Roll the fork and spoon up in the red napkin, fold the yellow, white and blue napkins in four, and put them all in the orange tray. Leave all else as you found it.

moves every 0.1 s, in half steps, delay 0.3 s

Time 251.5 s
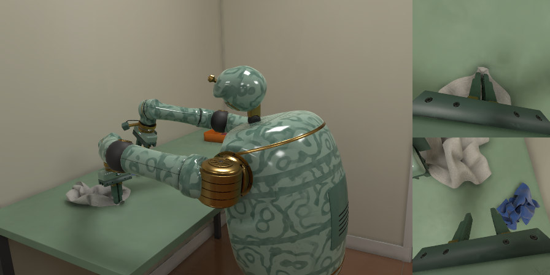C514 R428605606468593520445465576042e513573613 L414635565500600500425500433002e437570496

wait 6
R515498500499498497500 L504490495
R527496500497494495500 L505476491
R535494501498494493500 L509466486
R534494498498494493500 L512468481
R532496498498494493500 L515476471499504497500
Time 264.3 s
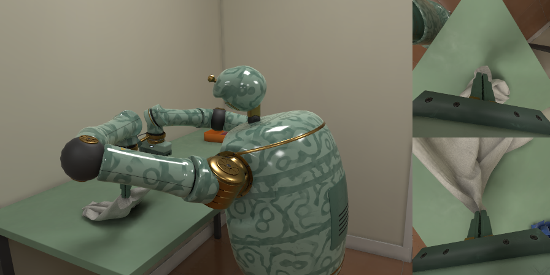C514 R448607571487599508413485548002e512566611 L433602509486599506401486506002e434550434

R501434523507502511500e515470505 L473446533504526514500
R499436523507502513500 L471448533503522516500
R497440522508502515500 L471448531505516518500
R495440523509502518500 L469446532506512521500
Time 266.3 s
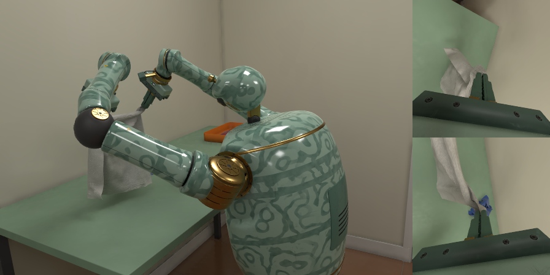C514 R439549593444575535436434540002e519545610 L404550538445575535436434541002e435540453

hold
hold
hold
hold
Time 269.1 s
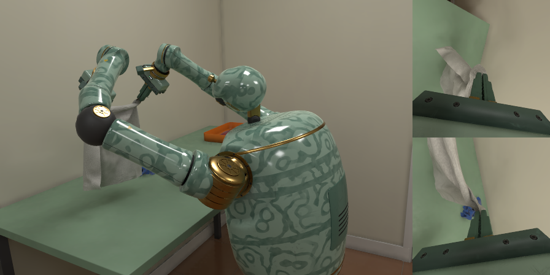C514 R436544595440571538440429538002e519545609 L401544539441571538440430538002e435539454

hold
hold
hold
hold
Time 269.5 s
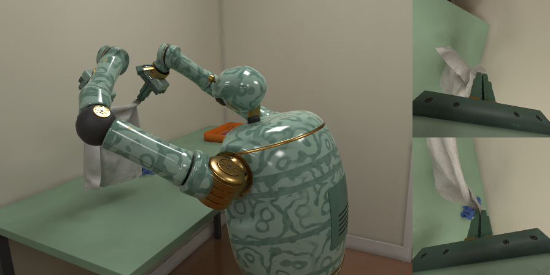C514 R436544595440571538440429538002e519545609 L401544539441571538440430538002e435539454

hold
hold
R526498483506490494500 L528500486492510504500e506490481
R553498466512480487500 L554500469483520507500
R566496458516476484500 L568498458479524508500
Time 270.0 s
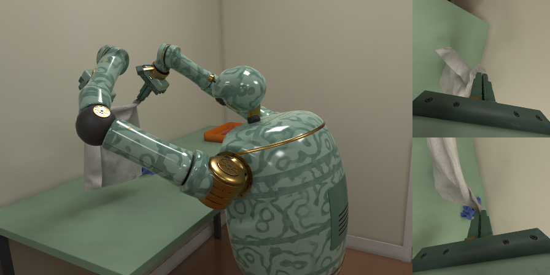C514 R436544595440571538440429538002e519545609 L401544539441571538440430538002e435539454

R563498459516476482500 L565498460477524505500
R561502460516476482500 L562502463475526505500
R561502460516474482500 L561502465475526507500
R561500460516474482500 L562500463477526507500
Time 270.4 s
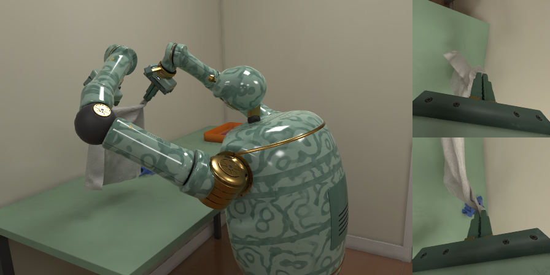C514 R446544588441572536430432523002e524541611 L412544533442572537450432553002e438537447

R560500462514476481500e523476499 L562500463477524505500
R558502464510478482500e522476496 L560502462479522500500
R558504464505482483500e529470494 L558504464482520497500
R558506464503482482500e535466494 L557508466482518497500
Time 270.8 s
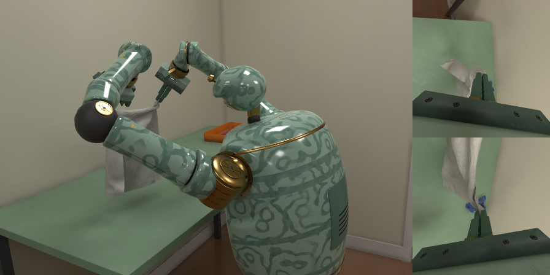C514 R460544579444576534419441499002e530535612 L426545524445576535466441574002e440534441

R556508463503482482500 L557510466484518497500
R555512465503482484500 L557512466485518495500
R553516464503484484500 L557516466483518495500
R553516466503484482500 L554516467483516495500
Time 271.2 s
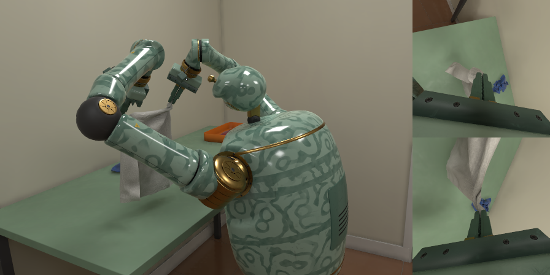C514 R471546573449580531414450487002e537529611 L436546518450580533475451583002e443531436

R554516467503482482500 L554516467482516497500
R554518467503482484500 L554518467482518497500
R549518469503484484500 L549518469485518495500e519490479
R531512480504490489500 L531512480e518490483
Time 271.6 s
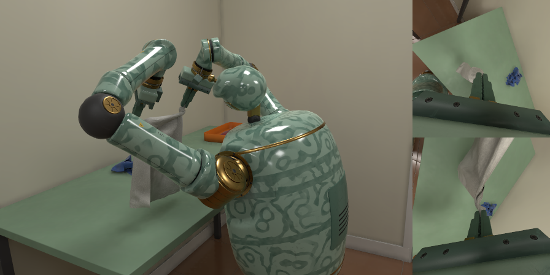C514 R483550565456586527411463473002e541526610 L449550510456585528486463592002e446530432

L511504491
L501500498498500499500
L499500502
hold
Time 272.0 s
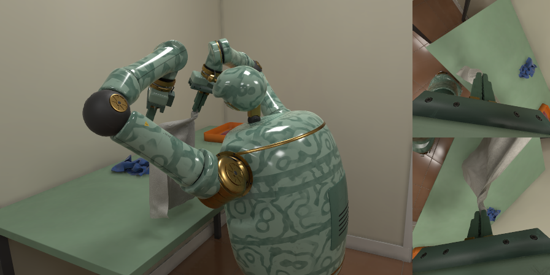C514 R490552560460588526411470466002e543524609 L455553505460588526493469595002e449528429

hold
hold
hold
hold
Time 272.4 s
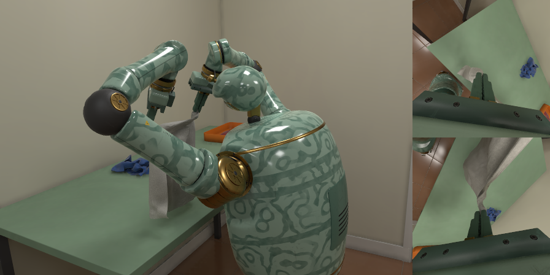C514 R490552561460588525411470466002e542524609 L455553506460588525492470595002e449528429

hold
hold
hold
hold
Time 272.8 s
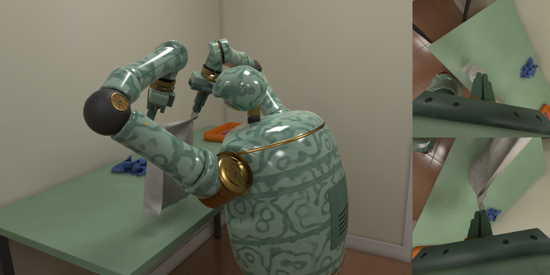C514 R490552561460588525411470466002e542524609 L455553506460588525492470595002e449528429

hold
hold
hold
hold
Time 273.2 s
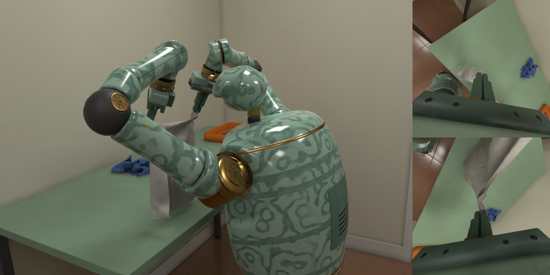C514 R490552561460588525411470466002e542524609 L455553506460588525492470595002e449528429

hold
hold
hold
hold
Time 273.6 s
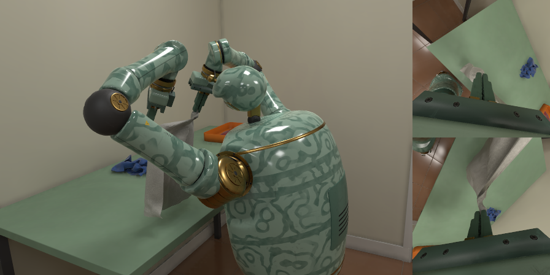C514 R490552561460588525411470466002e542524609 L455553506460588525492470595002e449528429

hold
hold
hold
hold
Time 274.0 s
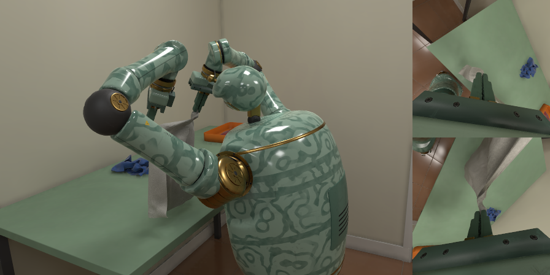C514 R490552561460588525411470466002e542524609 L455553506460588525492470595002e449528429

hold
hold
hold
hold
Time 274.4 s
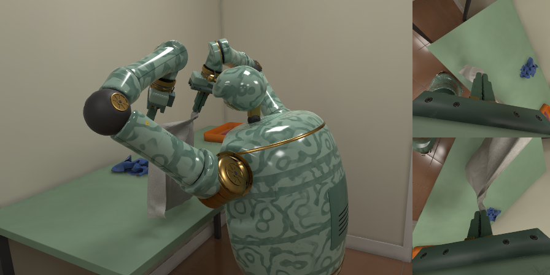C514 R490552561460588525411470466002e542524609 L455553506460588525492470595002e449528429

R497522501495500494500 L497520501497500495500
R492544504492500491500 L492544504495500490500
R484554510491502489500 L484554510492498487500
R481552513493502489500 L481552513493498487500
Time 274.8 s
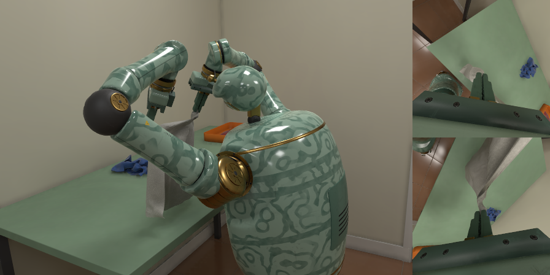C514 R490554561461589524411470466002e542525610 L455554506461589525492470595002e449528429

R479550514495502490500 L479550514495498490500
R474548517496502492500 L472546516495498494500
R466546521495502494500 L464544520497498495500
R461546525495500496500 L461546525497500495500
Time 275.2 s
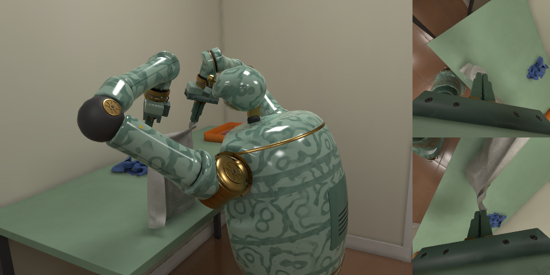C514 R486564563468593520408475469002e537533614 L452564508468593520489475596002e443534432

R457546529497500497500 L456546526497500495500
R455548530497502495500 L456548528497498495500
R453552529497502495500 L454550527497498495500
R453554529495502494500 L451554529497498495500
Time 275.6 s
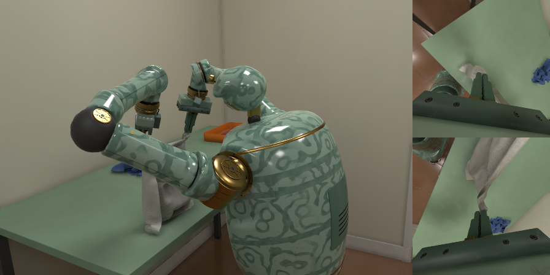C514 R479574567472594517407478470002e531542617 L444574513472595517487478597002e437540436

R452558531495502494500e472564508 L450556532495498494500
R449560534495502494500e473568506 L447560534495500494500
R449560534497500495500e473562500 L448560532497500495500
R451558531497500495500e474560496 L449558530498498493500
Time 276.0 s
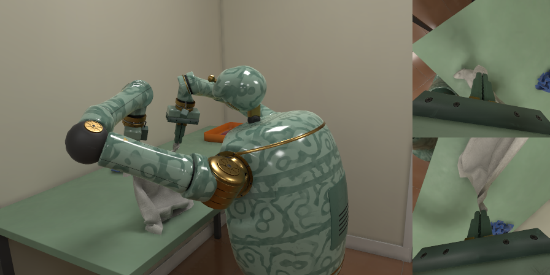C514 R468585574477596514406481473002e526554619 L434585519477596515485481597002e432548442

R451556529497502495500 L451554531497498495500
R451556531497502495500 L451554531497498497500
R452554531 L451554531499498497500
R452554531499502497500 L451554531499498497500
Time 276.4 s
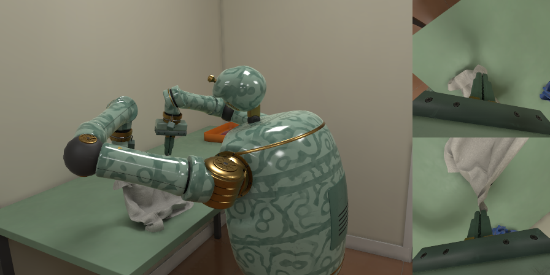C514 R457598581481597512405485474002e520567619 L423598526482598512483485597002e428557449

R453552529497502497500 L453552529499498497500
R452552531 L452552531499498497500
R450554532498502499500 L447554534
R446556533 L445556535
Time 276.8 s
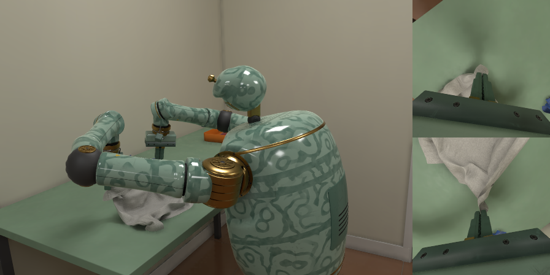C514 R446611589485598510404488476002e515578615 L411611533485598509481488597002e426566456

R446552533 L446552533502498501500
R451546531501502503500 L448546532
R458536527 L456536526
R464528522 L466526523
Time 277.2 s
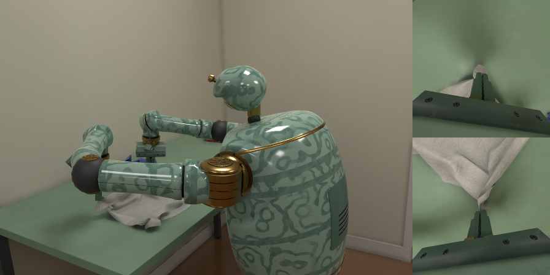C514 R434623596486599508403489477002e510586609 L400624541486599509480489597002e426574466

R469518518 L471518520
R477512514 L476512516
R485504508 L487506508
hold
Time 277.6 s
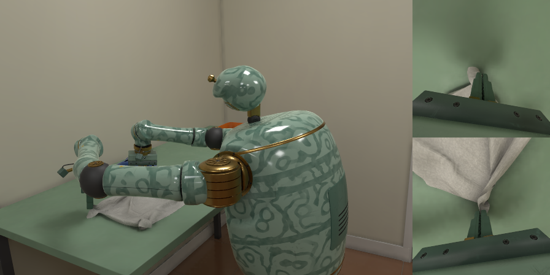C514 R427630600486599509403488477002e505589603 L392630545486599509480488597002e428579474

L500498500
hold
hold
hold
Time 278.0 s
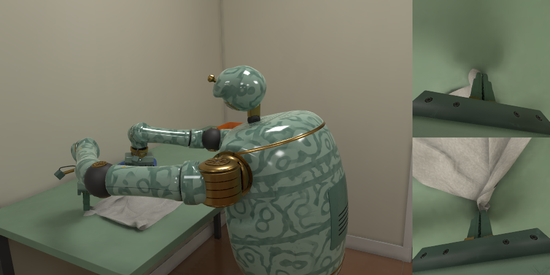C514 R424631602485598509403487477002e504589601 L390631547486599509480488597002e428580476

hold
hold
hold
R503502499500500500518 L500502500500498500518
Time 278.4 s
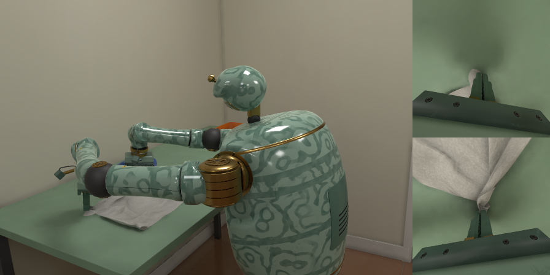C514 R424631602485598509403487477002e504589601 L390631547486599509480488597002e428580476

R503504499500500500538 L500504500500498500538
R500504500
R500502500 L503500499
hold
R503496499 L501496498
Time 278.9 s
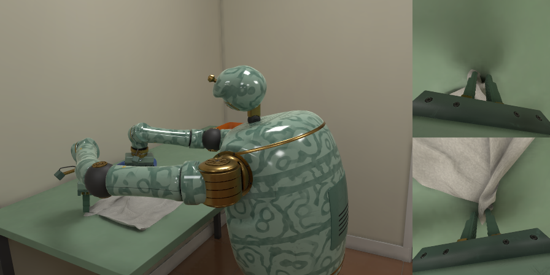C514 R424632602485598509403487477040e504589601 L390632547486599509479488597040e428580476

R501484503 L498484499
R500470506 L495470496
R500454506500500500503 L495454496500500500503
R504446508500502500500 L495446494
